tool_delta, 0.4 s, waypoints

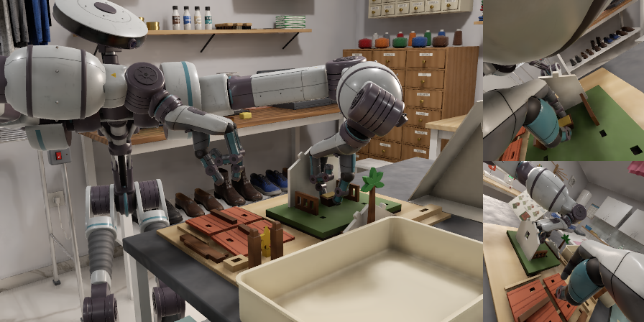R -41 265 949, 25 97 -7, 91 -26 -31, 6, tips 21 39 154, 23 77 155, 9 54 93. L 193 341 1028, -3 100 9, 64 9 -76, 11, tips 21 -35 153, 24 -77 154, 9 -56 78. Camera 396, -1 24 97, 100 3 0

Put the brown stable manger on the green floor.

R500500500500500500501t500500500i500500500m500500499 L500500504500500500489t500491498i501509498m500500500
